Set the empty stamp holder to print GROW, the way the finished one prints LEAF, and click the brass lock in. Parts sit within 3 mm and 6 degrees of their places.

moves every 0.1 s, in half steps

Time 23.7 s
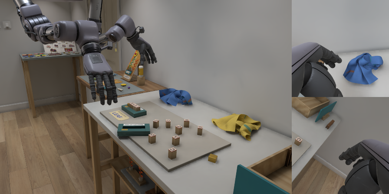C519 R466560431500600500553500415096t515488623i526605624m505606625r484606622l460602603e387510501 L501554550524595481449495414096t515512623i526395624m505394625r484394622l460398603e420527592

hold
Rm500498500
Rm500481499r501490501l500498501
Rm500456485r504458494l505476507
Rm500445462r505437467l511447495
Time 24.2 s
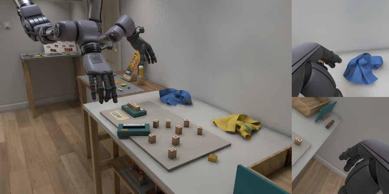C519 R466560431500600500553500415086t515488623i526605624m505573618r486578620l463588609e387510501 L501554550524595481449495414096t515512623i526395624m505394625r484394622l460398603e420527592

Ri500499500m500458456r504449447l512439467
Rm500482468r501477457l507461453
Rr500496479l502489465
Ri500501500m500499494r500499493l499502485
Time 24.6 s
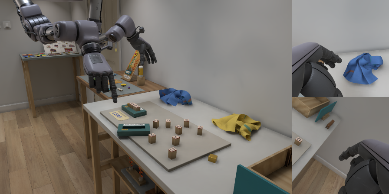C519 R466560431500600500553500415071t515488623i526604625m505544578r489540571l473537564e387510501 L501554550524595481449495414096t515512623i526395624m505394625r484394622l460398603e420527592

Rm500500496r500500495l500501494
B500499501
B500498505
Rr500500499 B500496511
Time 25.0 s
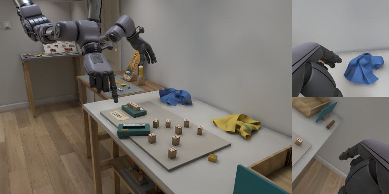C519 R467560432500600500554500416072t515488623i526605625m505544575r489540567l473537560e387510501 L501554551524595481449495414096t515512623i526395624m505394625r484394622l460398603e419527592

B499494516
B499491521
B499489527
B499487532
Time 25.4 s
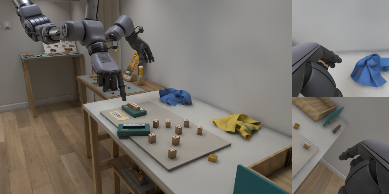C519 R472560435500600500559500419072t515488623i526605625m505544575r489540566l473537560e389510500 L499554556525595482454495411096t515512623i526395624m505394625r484394622l460398603e415527593

B499485536
B499483541
B499481546
B499479551
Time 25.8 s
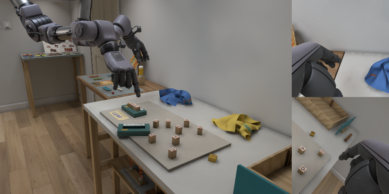C519 R483560445500600500570500428072t515488623i526605625m505544575r489540566l473537560e391510497 L493554568527595486467495406096t515512623i526395624m505394625r484394622l460398603e405527592

B499477555
B498475559
B498474563
B499473566
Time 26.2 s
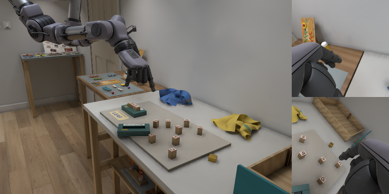C519 R493560457500600500580500440072t515488623i526605625m505544575r489540566l473537560e394510494 L483554580529595490483495402096t515512623i526395624m505394625r484394622l460398603e392527590

B499472569
B499471571
B499470573
B499469576
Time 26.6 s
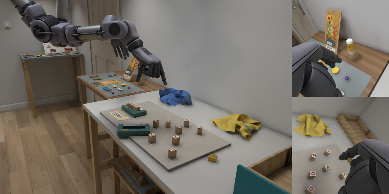C519 R506560479500600500592500462072t515488623i526605625m505544575r489540566l473537560e400510491 L466554596531595497508495400096t515512623i526395624m505394625r484394622l460398603e377527584

B499467580
B499466582
B499466583
B499465585
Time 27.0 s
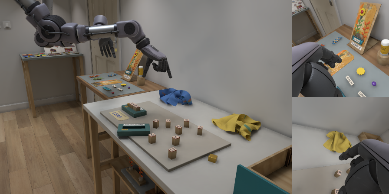C519 R512560504500600500599500486072t515488623i526605625m505544575r489540566l473537560e407510489 L444554607530595505532495405096t515512623i526395624m505394625r484394622l460398603e361527574

B499464586
B499464586
B499465586
B499465585
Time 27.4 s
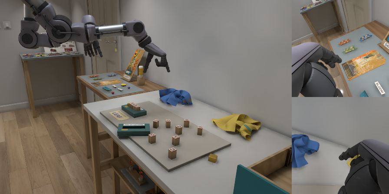C519 R512560527500600500600500509072t515488623i526605625m505544575r489540566l473537560e414510489 L423554612528595512553495415096t515512623i526395624m505394625r484394622l460398603e348527559

B499465585
B499465584
B500466584
B499467581
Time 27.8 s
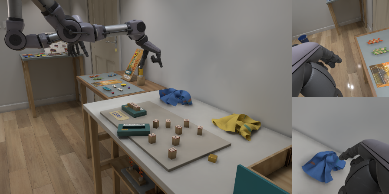C519 R505560556500600500593500537072t515488623i526605625m505544575r489540566l473537560e422510490 L395554611524595519575495434096t515512623i526395624m505394625r484394622l460398603e339527541

B499467579
B499468577
B499469575
B499471572
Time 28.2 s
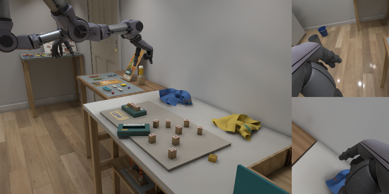C519 R494560577500600500581500558072t515488623i526605625m505544575r489540566l473537560e428510493 L373554605518595525588495453096t515512623i526395624m505394625r484394622l460398603e336527523

B499471570
B499473565
B499474564
B499476559
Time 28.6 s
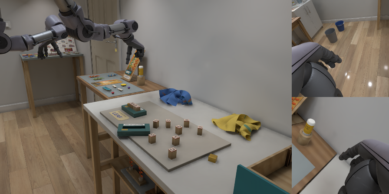C519 R480560592500600500568500573072t515488623i526605625m505544575r489540566l473537560e432510497 L357554596513595528596495472096t515512623i526395624m505394625r484394622l460398603e336527508

B499477556
B498479551
B498482545
B499483542
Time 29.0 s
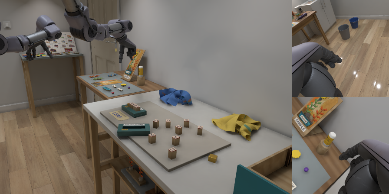C519 R468560601500600500556500583072t515488623i526605625m505544575r489540566l473537560e435510501 L345554586509595529599495487096t515512623i526395624m505394625r484394622l460398603e339527496

B499485537
B499486533
B499489527
B499491521
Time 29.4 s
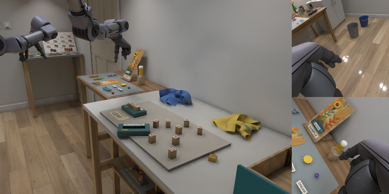C519 R460560606500600500548500588072t515488623i526605625m505544575r489540566l473537560e436510503 L339554580506595530600495496096t515512623i526395624m505394625r484394622l460398603e341527488

B500493517
B500495512
B500498506
hold
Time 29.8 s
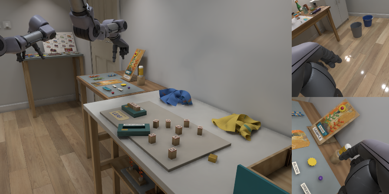C519 R457560608500600500546500589072t515488623i526605625m505544575r489540566l473537560e437510504 L337554578505595530600495499096t515512623i526395624m505394625r484394622l460398603e342527486

hold
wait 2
E499500
E488500
E466499
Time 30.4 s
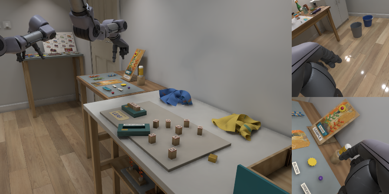C519 R457560608500600500546500589072t515488623i526605625m505544575r489540566l473537560e437510504 L337554578505595530600495499096t515512623i526395624m505394625r484394622l460398603e342527486

E436497
E406496
E379495
E358495
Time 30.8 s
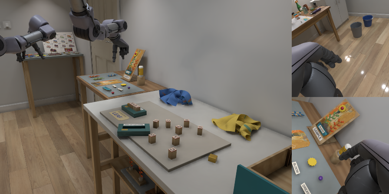C519 R457560608500600500546500589072t515488623i526605625m505544575r489540566l473537560e437510504 L337554578505595530600495499096t515512623i526395624m505394625r484394622l460398603e342527486

E344494
E340494
E345494
E356495
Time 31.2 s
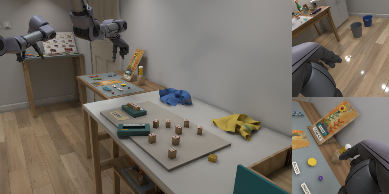C519 R457560608500600500546500589072t515488623i526605625m505544575r489540566l473537560e437510504 L337554578505595530600495499096t515512623i526395624m505394625r484394622l460398603e342527486

E375496
E402497
E434497
hold
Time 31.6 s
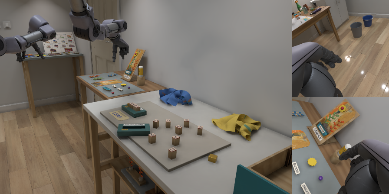C519 R457560608500600500546500589072t515488623i526605625m505544575r489540566l473537560e437510504 L337554578505595530600495499096t515512623i526395624m505394625r484394622l460398603e342527486

hold
hold
hold
hold
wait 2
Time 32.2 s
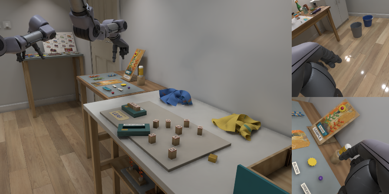C519 R457560608500600500546500589072t515488623i526605625m505544575r489540566l473537560e437510504 L337554578505595530600495499096t515512623i526395624m505394625r484394622l460398603e342527486

R504500488502504502500t500503501i500497501
R510500472504510504500t500506501i499493501
R521502446506516504500t500509501i499491501
R529502426508520502500t500510500i499490500
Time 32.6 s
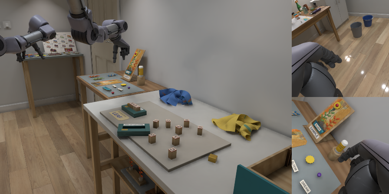C519 R459560602498600503552498586062t515494624i525598626m505544575r489540566l473537560e436515498 L337554578505595530600495499096t515512623i526395624m505394625r484394622l460398603e342527486

R533502411508522500500t500511500i499490500
R536500407506522498500t500511500i499490500
R535500409502520498500t500511500i499490500
R535500411500518496500t500506500i500496500
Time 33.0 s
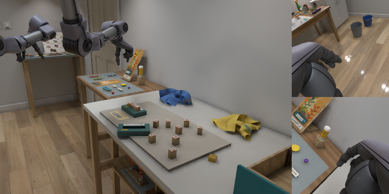C519 R467560582499600508565494576042t515507624i524585626m505544575r489540566l473537560e433524480 L337554578505595530600495499096t515512623i526395624m505394625r484394622l460398603e342527486

R535502411498516494500t500505500i500496500
R536502407498516492500t500505500i500494500m500500499
R534500409496514492500t501524497i498476496m500500497r500501498l500500498
R533500411494512490500t499500500i500499500m500499500r500501500l500501500
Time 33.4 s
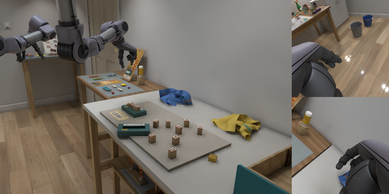C519 R474560562505600507573491568027t515517624i523575625m505544573r489540566l473537559e434528463 L337554578505595530600495499096t515512623i526395624m505394625r484394622l460398603e342527486

R535500411494510488500t500496500m500500501r500500501
R536500409494508488500l500500501
R533500413492506486500
R533500413490504484500
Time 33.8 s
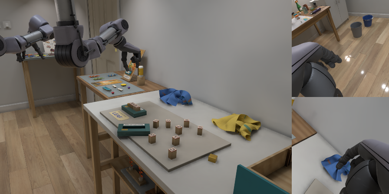C519 R483559542515599502576487564033t515514624i523580626m505544574r489540567l473538560e438528446 L337554578505595530600495499096t515512623i526395624m505394625r484394622l460398603e342527486

R531502413490502484500
R533502411490500482500
R531500413488498480500
R533500411486496480500
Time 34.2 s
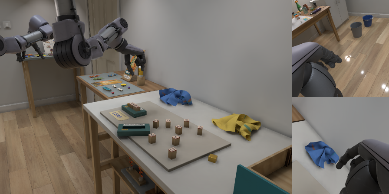C519 R489559525527596496574482564034t515513624i523580626m505544574r489540567l473538560e445524427 L337554578505595530600495499096t515512623i526395624m505394625r484394622l460398603e342527486

R533502413484494480500
R533502413484492478500
R531508413482490478500
R531516411480490480500
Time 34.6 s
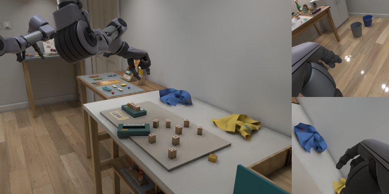C519 R497559505542590488567478571034t515513624i523580626m505544574r489540567l473538560e455514409 L337554578505595530600495499096t515512623i526395624m505394625r484394622l460398603e342527486

R533530413478494484500
R531544419478500486500
R527548430482504490500
R521544444488506492500
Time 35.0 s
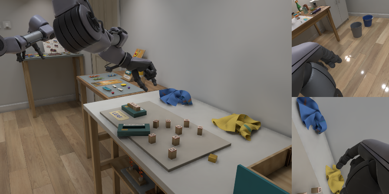C519 R505568484553581474563482576034t515513624i523580626m505544574r489540567l473538560e458506399 L337554578505595530600495499096t515512623i526395624m505394625r484394622l460398603e342527486

R515532460492504492500
R506520476496504492500
R502510488
hold
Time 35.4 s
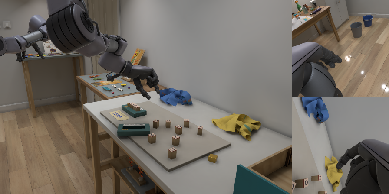C519 R507573478557577470564482575034t515513624i523580626m505544574r489540567l473538560e455507398 L337554578505595530600495499096t515512623i526395624m505394625r484394622l460398603e342527486

hold
hold
hold
R500510500e502510500 L500510500e500510500
R500526500e502526500 L500526500e500526500
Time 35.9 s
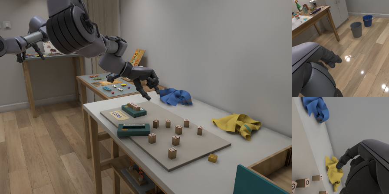C519 R507575478557577470564482575034t515513624i523580626m505544574r489540567l473538560e455507398 L337555578505595530600495499096t515512623i526395624m505394625r484394622l460398603e342527486

R500542500e500540502 L500542500e500540500
R500550502e496546502 L500550500e498542498
R500548500e496544502 L500548500e498540498
R500546500e498544502 L500546500e498542500
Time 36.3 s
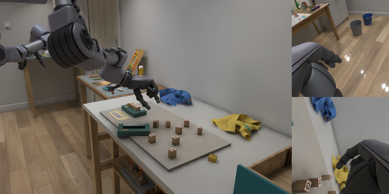C519 R507584478557577470564482575034t515513624i523580626m505544574r489540567l473538560e454517399 L337565578505595530600495499096t515512623i526395624m505394625r484394622l460398603e342536486

R500538500e502540498 L500538500e500542500
R500526500e510532496 L500524500e502538502
hold
hold
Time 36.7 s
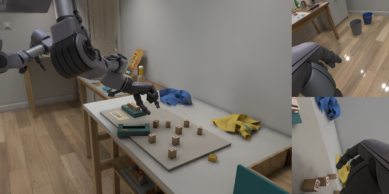C519 R507589478557577470564482575034t515513624i523580626m505544574r489540567l473538560e455523398 L337570578505595530600495499096t515512623i526395624m505394625r484394622l460398603e342543486

hold
hold
hold
R504516498t500504500i500497500
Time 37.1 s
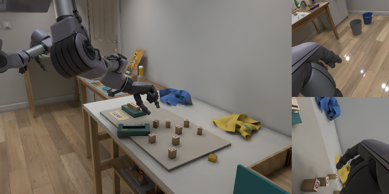C519 R507589478557577470564482575034t515513624i523580626m505544574r489540567l473538560e455523398 L337570578505595530600495499096t515512623i526395624m505394625r484394622l460398603e342543486

R510532494500498500500t500506500i500495500
R512538492
R510540492t500504500i500494500
R506536496t500503500i500494500
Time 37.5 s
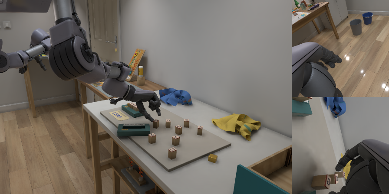C519 R510598476557577470564482575024t515519624i523574626m505544574r489540567l473538560e453525400 L337570578505595530600495499096t515512623i526395624m505394625r484394622l460398603e342543486

R504528498t500503500i500494500
R504520498t500503500i500494500
R502516498t500503500i500494500
R500510498t499503500i499494500
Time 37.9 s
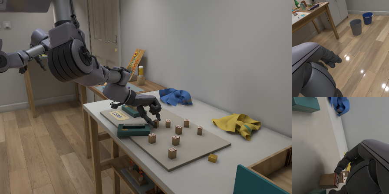C519 R510603476557577470564482575017t515523624i522566626m505544574r489540567l473538560e451527402 L337570578505595530600495499096t515512623i526395624m505394625r484394622l460398603e342543486

R500504500t499504500i499494500
Rt500504500i500494500
Rt500504500i499494499
Rt500504500i499494499
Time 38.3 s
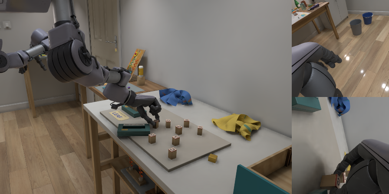C519 R510603476557577470563482575011t515526624i522560626m505544574r489540567l473538560e451527402 L337570578505595530600495499096t515512623i526395624m505394625r484394622l460398603e342543486

Rr500500499
Rt501511497i499489496m500500497r500500497l500500498
R500498500t502518495i498483493
R498488500500498500500t503520494i499481492m500500497r500500497l500500497
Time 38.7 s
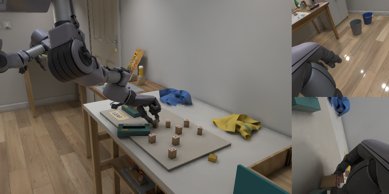C519 R510602476557577471563482575008t513528624i521558625m505544572r489540564l473538558e451527402 L337570578505595530600495499096t515512623i526395624m505394625r484394622l460398603e342543486

R498476498498496500500t503521494i498480492m500500497r500500497
R494464492496492500500t504520494m500500497r500500497l500500498
R488458490494486500500m500500497r500500497l500500498
R478472484492478500500t505520494i498480491m500500497r500500497l500500498
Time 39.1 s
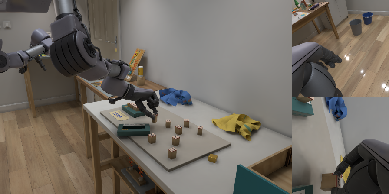C519 R509594475560576473557484581008t513528624i521558626m505544568r489540560l473538555e455522397 L337570578505595530600495499096t515512623i526395624m505394625r484394622l460398603e342543486

R470488478490472500500
R464496473488470502500t506520494m500500497r500501497l500501498
R464498471488470502500
R468500473488470504500m500500497l500501498
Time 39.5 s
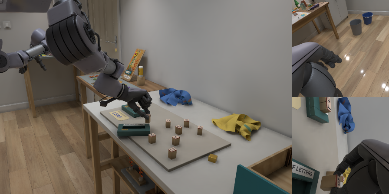C519 R501593469564574481537493593008t514528624i521558626m505544565r488541557l473538553e458513388 L337570578505595530600495499096t515512623i526395624m505394625r484394622l460398603e342543486

R474502478490472504500r500501499l500501498
R480504484492476504500
R482504486492480504500m500501499r500501499l500501499
R488504490494486502500
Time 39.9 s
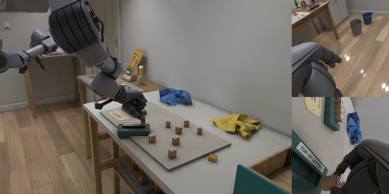C519 R497594466565575487520500598008t514528624i521558626m505545563r488542556l472540551e462505384 L337570578505595530600495499096t515512623i526395624m505394625r484394622l460398603e342543486

R494504494498492502500
R498502498500496502500
hold
hold
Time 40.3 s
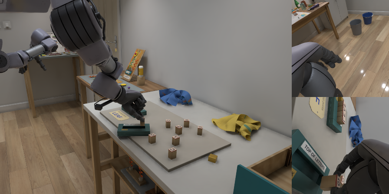C519 R496595465565575488517500598009t514528624i521558626m505545563r488542556l472540551e463504384 L337570578505595530600495499096t515512623i526395624m505394625r484394622l460398603e342543486

hold
R500502502
R502504506504502502500
R502506508506502504500
R500508504
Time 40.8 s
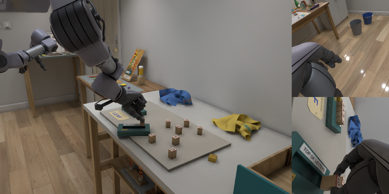C519 R496595466564576490518498598009t514528624i521558626m505545563r488542556l472540551e463505384 L337570578505595530600495499096t515512623i526395624m505394625r484394622l460398603e342543486

R500510500
R500510500
R500508502
R500506504
